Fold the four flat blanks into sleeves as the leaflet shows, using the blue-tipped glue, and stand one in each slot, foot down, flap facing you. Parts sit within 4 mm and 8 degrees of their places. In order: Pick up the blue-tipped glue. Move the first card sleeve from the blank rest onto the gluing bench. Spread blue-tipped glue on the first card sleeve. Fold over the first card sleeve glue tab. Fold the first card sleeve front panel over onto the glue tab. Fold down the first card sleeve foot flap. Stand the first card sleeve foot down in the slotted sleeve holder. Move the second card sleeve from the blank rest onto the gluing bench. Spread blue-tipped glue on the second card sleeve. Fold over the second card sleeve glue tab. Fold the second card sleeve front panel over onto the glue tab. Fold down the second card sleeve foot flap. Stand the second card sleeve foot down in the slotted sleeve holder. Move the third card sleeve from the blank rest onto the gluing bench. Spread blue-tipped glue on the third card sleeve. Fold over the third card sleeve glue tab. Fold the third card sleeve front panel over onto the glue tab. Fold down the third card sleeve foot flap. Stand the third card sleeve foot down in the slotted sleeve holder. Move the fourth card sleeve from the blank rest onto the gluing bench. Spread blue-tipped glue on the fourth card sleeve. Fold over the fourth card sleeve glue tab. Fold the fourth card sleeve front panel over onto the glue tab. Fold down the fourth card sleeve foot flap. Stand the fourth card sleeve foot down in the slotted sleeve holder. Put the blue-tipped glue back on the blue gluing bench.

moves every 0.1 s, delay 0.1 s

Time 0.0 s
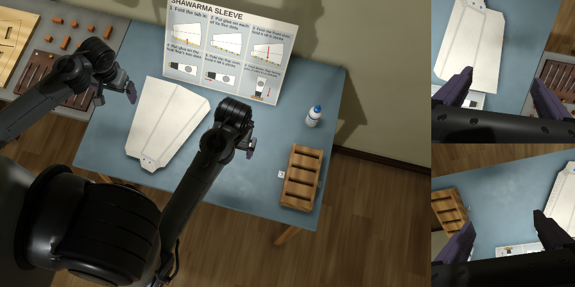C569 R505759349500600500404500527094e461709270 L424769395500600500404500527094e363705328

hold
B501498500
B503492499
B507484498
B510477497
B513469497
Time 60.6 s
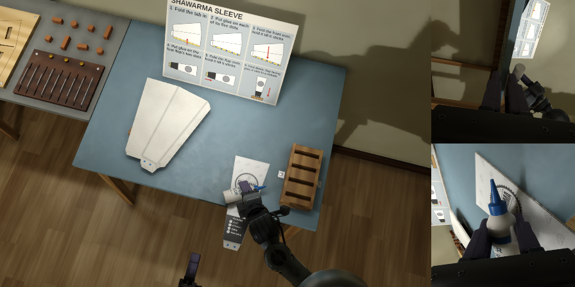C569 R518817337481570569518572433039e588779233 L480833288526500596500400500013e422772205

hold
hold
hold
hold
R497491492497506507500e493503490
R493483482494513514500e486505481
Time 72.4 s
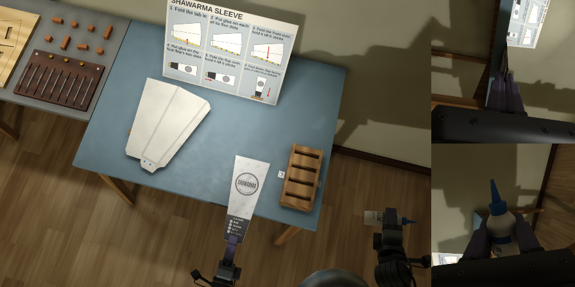C569 R621793310531554578515578440039e661725219 L510825301526499596500400499004e438778213

R500500500
hold
hold
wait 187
L500500500500500501540
L500500500500500501540
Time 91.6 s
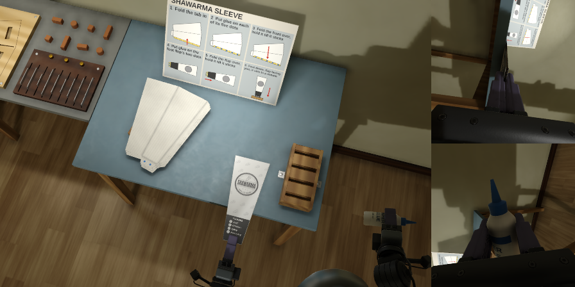C569 R620793310530554578515578440039e661725219 L509825301526499596500400499004e438778213

L500500500499500500540
L500501500499500500540
L500500500500500500540
L500500500500500500531
L500500500
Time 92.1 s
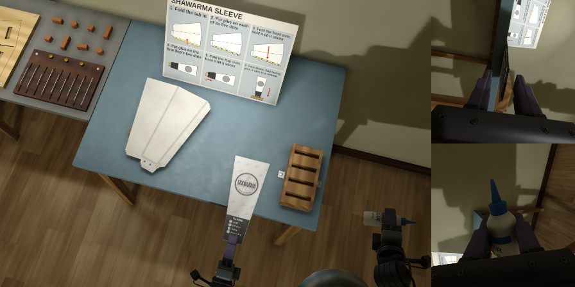C569 R620793310530554578515578440039e661725219 L509825301526500596500400500043e438778213

hold
L497499493500501500500
L492497480499504501500
L486496480496511504500
L481495493492520507500
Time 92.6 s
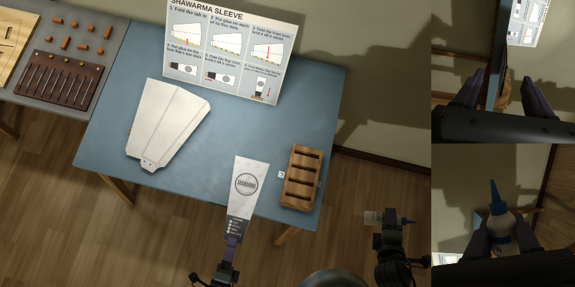C569 R621793310530554578515578440039e661725219 L508825297529501596501400501060e433777212

L480493506491525508500
L481492510490527508500
L486494508491527508500
L489495508492527508500
L493495510493528507500
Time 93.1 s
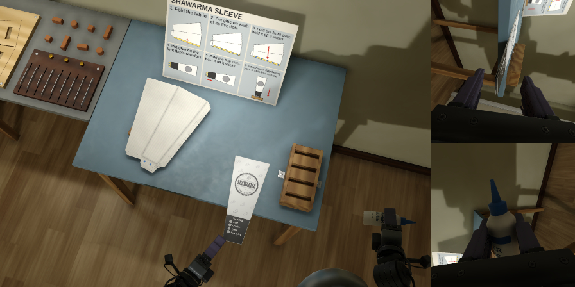C569 R620793310530554578515578440039e661725219 L498821297568524569521403513060e397753228

L496495514494529507500e484466537
L500497516495529506500e495474541
L504497518496530505500
L507498518497531504500
L509498520497531504500
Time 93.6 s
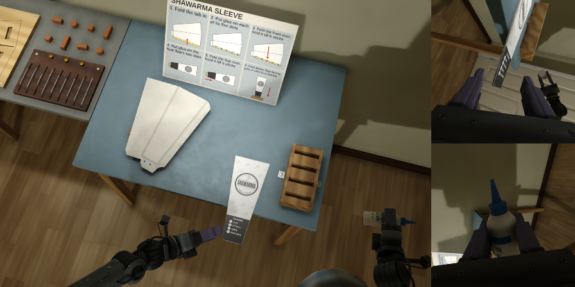C569 R620793310531554578515578440039e661725219 L497820305590537523537407505060e396740250

L511498521498530504500
L511497522498530503500
L508497517498523503500
L504497510500511502500
hold
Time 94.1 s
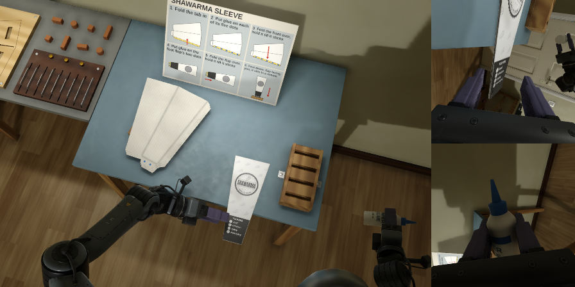C569 R621793311531554578515578440039e661725219 L502818315588542478541409489060e415734275

hold
R500500500 L501499501
hold
hold
L501499501
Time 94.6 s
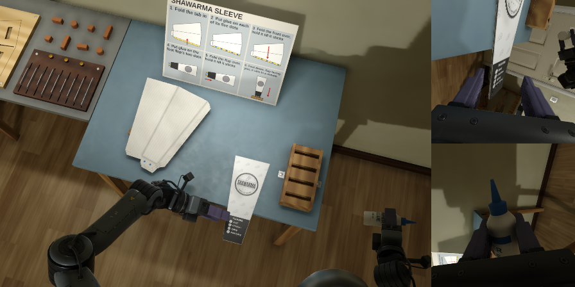C569 R620793310530554578515578440039e661725219 L502818314587543477541410488060e416734275

L501499502
hold
hold
hold
L509502496497501493500
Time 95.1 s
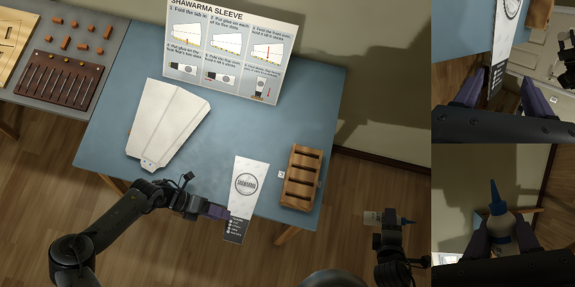C569 R620793310530554578515578440039e661725219 L502818315587543477541410489060e416734275

L518505493496501487500
L520506492496500488500
L515504495498500492500
L507502498499500496500
hold
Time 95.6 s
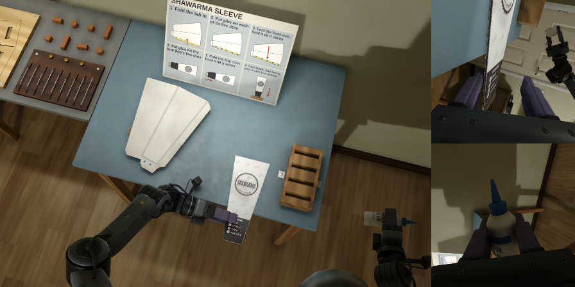C569 R620793310531554578515578440039e661725219 L510820312593526474525403493060e424743274

hold
hold
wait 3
L499501499
L499501498
hold
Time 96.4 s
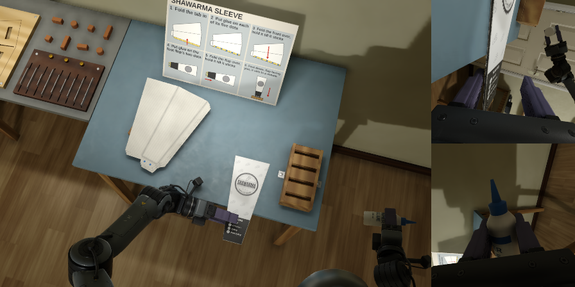C569 R620793310530554578515578440039e661725219 L510821312593526474525403493060e423743274

L500500500
hold
L500500500500500500460
L500500500500500500460
L500500500500500500460
L500500500500500500460
L500500500500500500460
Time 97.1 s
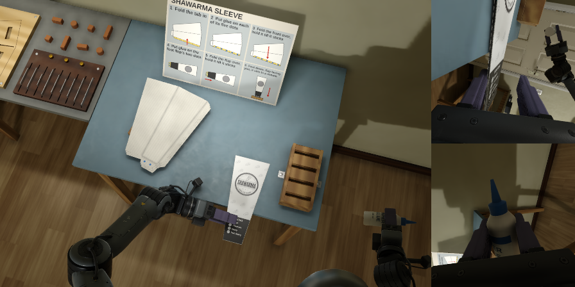C569 R620793310530554578515578440039e661725219 L509821312593526474525403493033e423743274

hold
hold
hold
hold
hold
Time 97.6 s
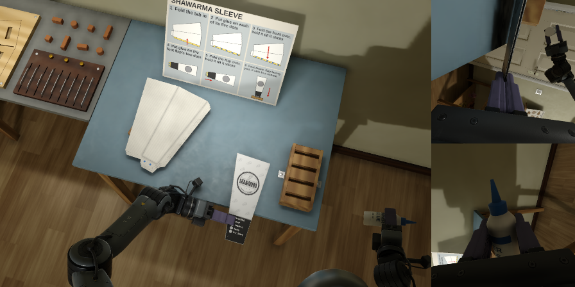C569 R620793310530554578515578440039e661725219 L509821312593526474525403493003e423743274

hold
hold
L500493507511498499500
L500486513522496498500
L498483515525495498500
L499483516525495498500
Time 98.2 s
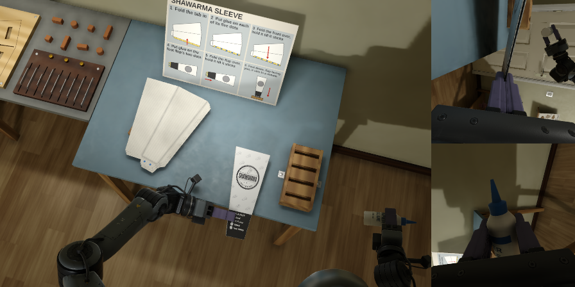C569 R620794310530554578515578440039e661725219 L509816316595529486524408470002e416740271

L500483515525495498500
L500482515525495498500
L499482515526495498500
L499483515526495498500
L499482515525495497500
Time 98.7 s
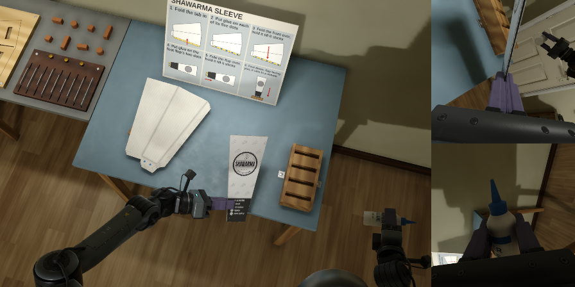C569 R620794310530554578515578440039e661725219 L509807324596528507525429435002e408738267

L499481515525496497500
L499481515525496498500
L499481515525495498500
L499481514525495498500
L499481514525495498500
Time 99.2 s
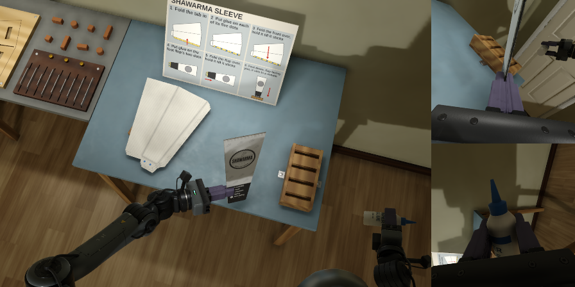C569 R620793310530554578515578440039e661725219 L508797332595516526530466411002e404738263

L499480514526495498500e502503499
L499482512524496498500e504504501
L500489507514498498500e503504500
L500497502505499499500e502502500
hold
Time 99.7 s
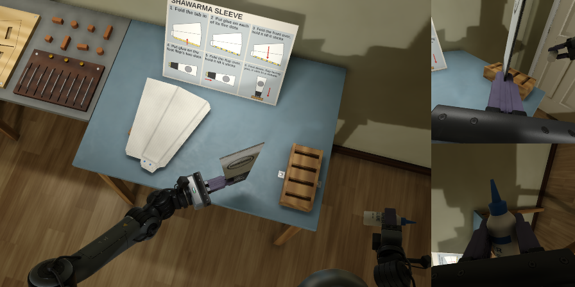C569 R620793310530554578515578440039e661725219 L508789338593502536536500407002e405739262

L500500500
B500501499
B503505493
B507514482
B512524469
B518534457
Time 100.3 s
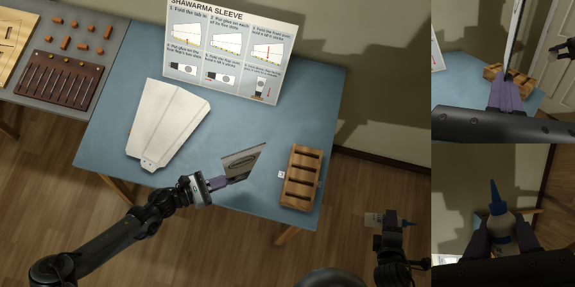C569 R621793308533554577513578439039e656725215 L510789340595501532532500405002e403739271

B522541447
B526547438
B529552432
B531555428
B532556426
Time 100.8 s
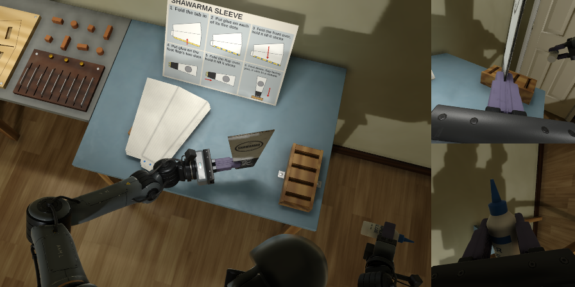C569 R618793298548555569500578438039e636725201 L515789352599501513513500401002e397739303

R500499501500500499500 B531556426
B530554429
R501500500 B528550434
B525544442
B521537451
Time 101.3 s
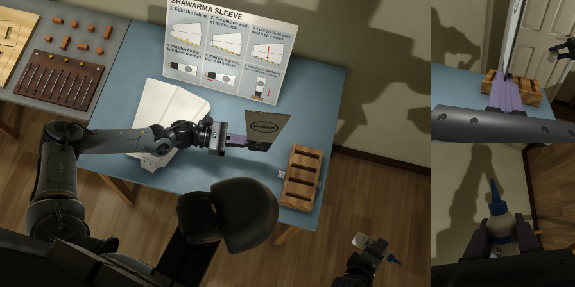C569 R609794286566554552482578440039e596725187 L527789368599502483483500401002e402739359

B516530461
B510521473
B505511486
hold
hold
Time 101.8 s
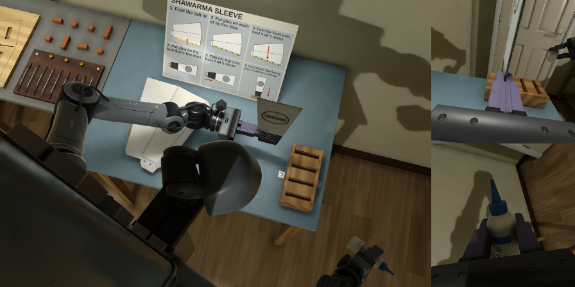C569 R606794283572554544476578443039e584726185 L533788372596502472472500404002e406739374

hold
hold
hold
hold
hold
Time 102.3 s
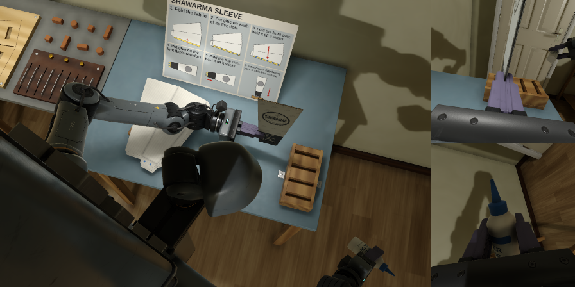C569 R606793282572554544476578443039e584726185 L533789372596502472472500404002e406739374

L517504499
L534509497500499500500
L546508492
L548506489
L546505489
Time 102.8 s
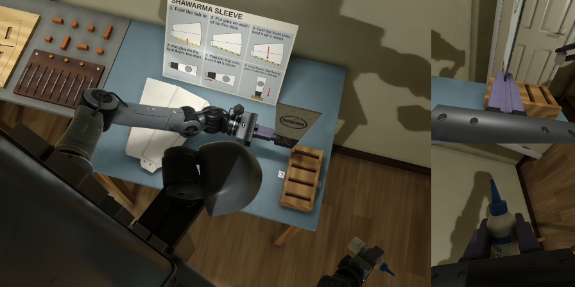C569 R607793282572554544476578443039e584726185 L548792369596501473473500404002e417744372

L541505490
L530507491
L518509494
L507507498
L502502500
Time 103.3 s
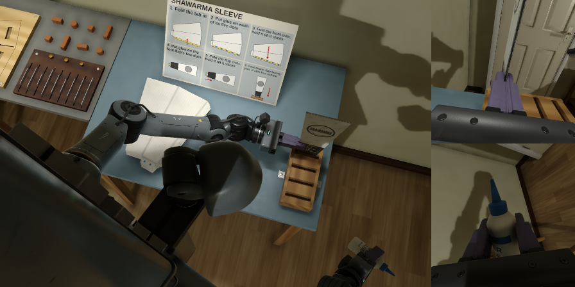C569 R606793282572554544476578443039e584726185 L565795365596501473473500404002e436749365

hold
hold
L500504500
L499510500
L499513499
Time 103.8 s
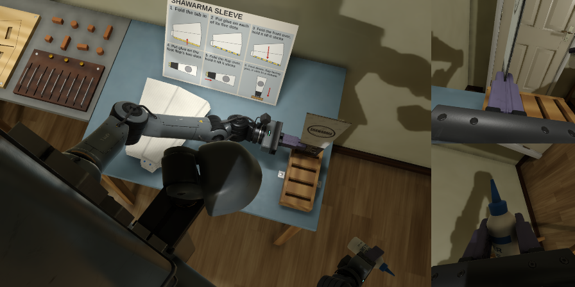C569 R606793282572554544476578443039e584726185 L565797365596502473473500404002e437749365

L500514499
L500516501501500500500
L500517501
L500513500
L501508500
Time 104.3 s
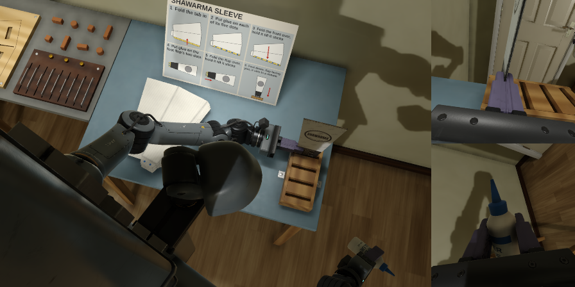C569 R606793282572554544476578443039e584726185 L565806365596502473473501404002e441754359

L501505501
L500504500
hold
L500501500
hold
hold
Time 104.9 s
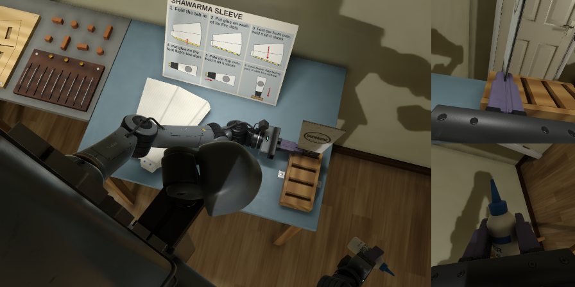C569 R606793282572554544476578443039e584726185 L565807365596502473473501404002e442755358

L500501500500500500510
L500501500500500500506
hold
hold
hold
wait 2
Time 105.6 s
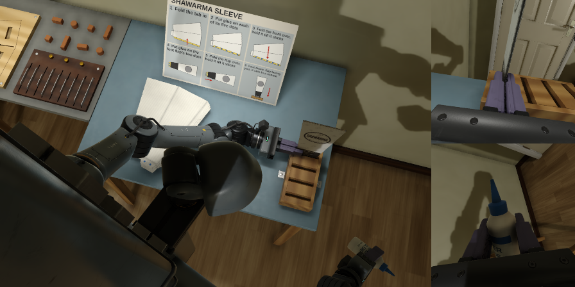C569 R606793282572554544476578443039e584726185 L565808365596502473473501404006e442755358

hold
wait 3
L500500501
L500500501499500500500
hold
hold
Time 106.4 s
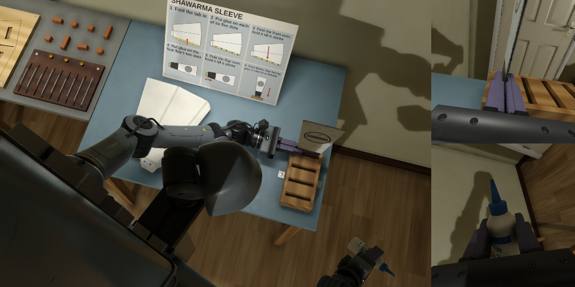C569 R606793282572554544476578443039e584726185 L565808365596501473473500404006e443755357

hold
hold
L500500500500500500540
hold
hold
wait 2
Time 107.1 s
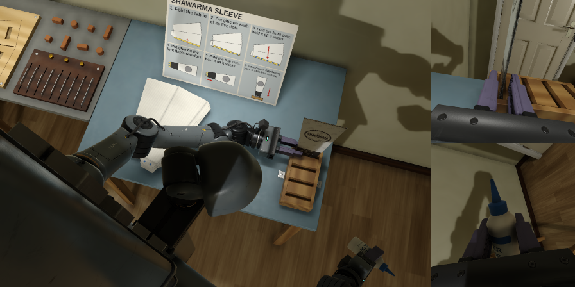C569 R606793282572554544476578443039e584726185 L565808365596501473473500404035e443755357

hold
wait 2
L499500500
L490498502
L480497505
L474493509498498501500
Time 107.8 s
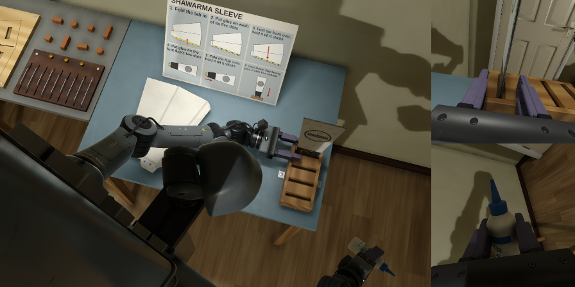C569 R607793282572554544476578443039e584726185 L562807366596501473473500404046e438754360

L471486510494496501500
L466471512484491501500
L461459515474486502500
L456455517467485502500
L455457518462486500500
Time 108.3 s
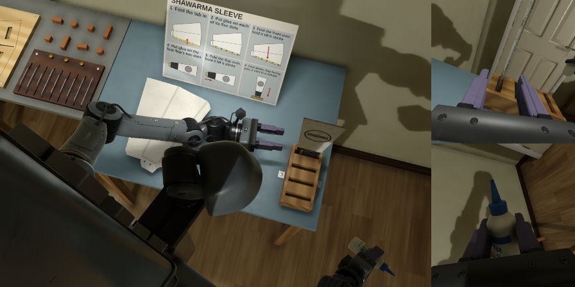C569 R606793282572554544476578443039e584725185 L543793373599499490490470405046e407749367

L456462518458487499500e445486496
L458468517455488498500e452484495
L461475518453490498500
L465483518453492497500
L469489518453492497500
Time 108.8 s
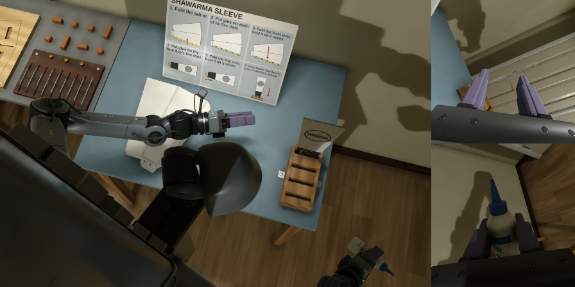C569 R606794282572554544476578443039e584725185 L520775383599501514506409459046e381740364

L472495517453493497500
L475500517453493496500
L477505517453493497500
L479509517453493498500
L480512518453493498500
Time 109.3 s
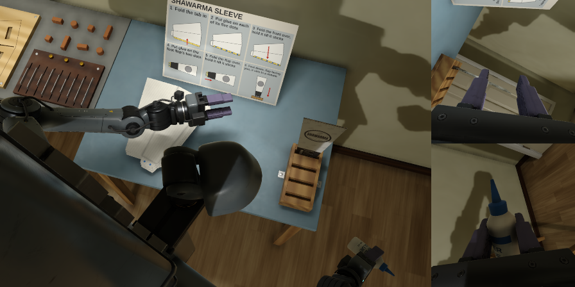C569 R606793282572554544476578443039e584726185 L505774392597512522501411546046e370732362

L481516517453492498500
L482518516453491499500e495489502
L483521516453490500500
L483522517453489501500
L483523515453488502500
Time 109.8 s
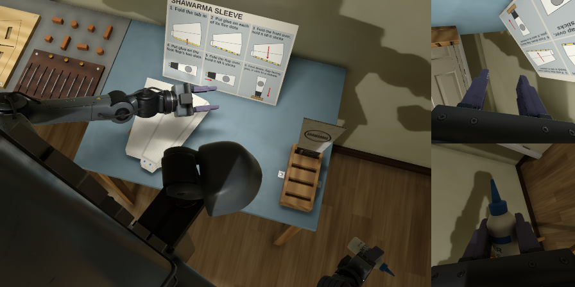C569 R606793282572554544476578443039e584726185 L496783401594528520488472595046e368728362

L483524514454487502500
L482525513454486503500
L482525512454485504500
L482523512455484505500
L481523511456483506500
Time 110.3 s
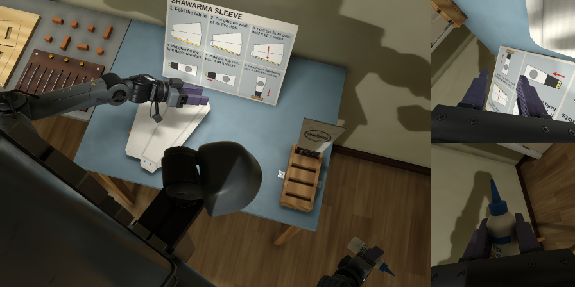C569 R606793282572554544476578443039e584726185 L486796408588547510463553576046e369729363

L481522509457482507500
L483519508460483507500
L490511504475489504500
hold
L499501499499500501500
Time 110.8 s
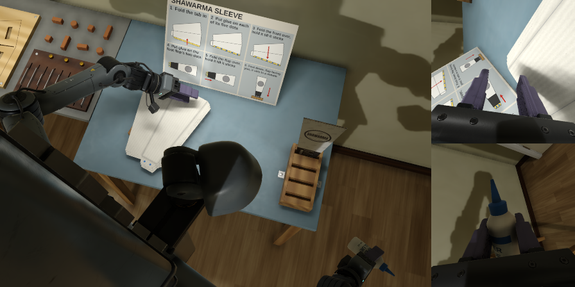C569 R606793283572554544476578443039e584726185 L477807413581558497442581509046e374732364

hold
hold
hold
B498505498
B496515493
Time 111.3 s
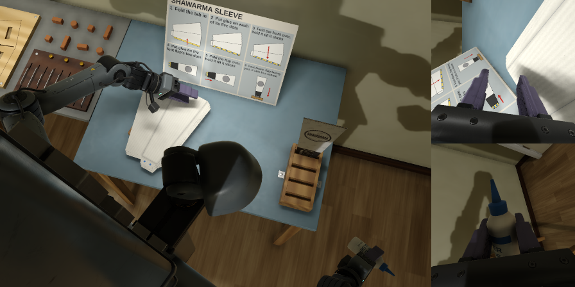C569 R606793282572554544476578443039e584726185 L477807413581559496442581510046e374732364

B493527488
B490537483
B488546479
B487553476
B485558474
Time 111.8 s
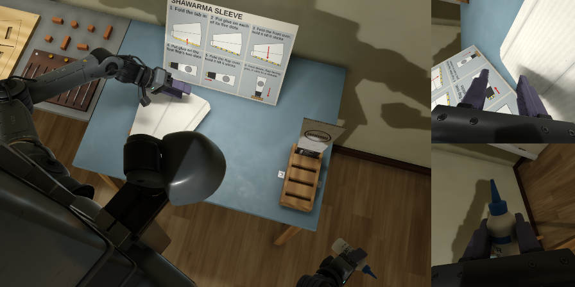C569 R590793281574554540473578444039e558725186 L468807419581559491443581513046e360732379

B484561472
B484563471
B485562472
B485560473
B486555474
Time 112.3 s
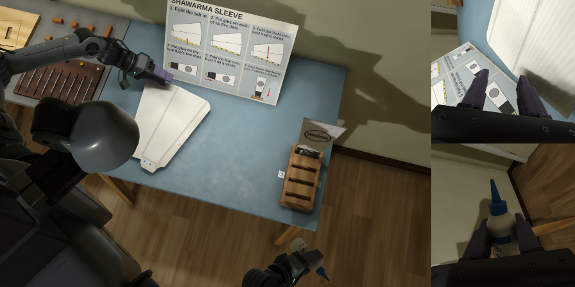C569 R559794281578554532467578447039e517726190 L453807431579559483444581519046e342732403

B487549477
B489542481
B492533485
B494523490
B497511495
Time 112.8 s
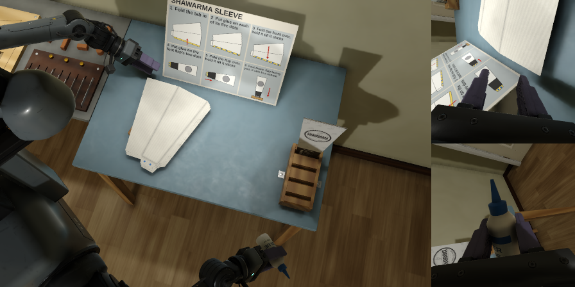C569 R537794283580554525463578450039e492726194 L443807441578559477446581524046e331732419

hold
hold
hold
hold
hold
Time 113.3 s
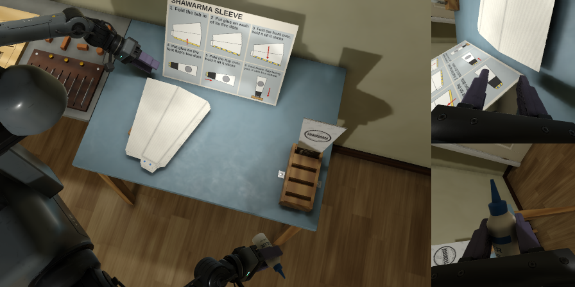C569 R537793283580554525463578450039e491726194 L443807441578559477446581524046e331732420

hold
L501500500
hold
hold
hold
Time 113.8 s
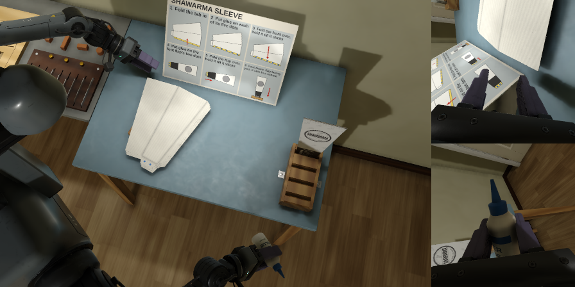C569 R537793283580554525463578450039e491726194 L443807441578559477446581524046e331732420

L500509500
L500519499
L500522498
L500520498
L499514497
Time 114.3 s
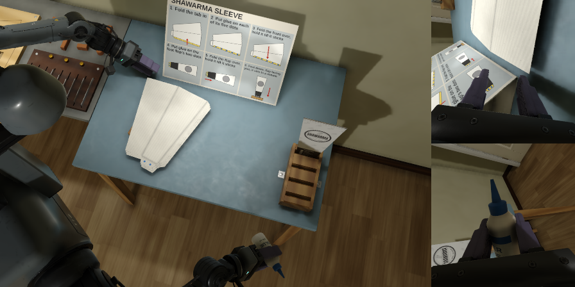C569 R537793283580554525463578450039e491726194 L443813441578559476446581524046e334735419

L498507495
L498502495
L498499497500500499500
L499494499499500498500
L500490499498500496500
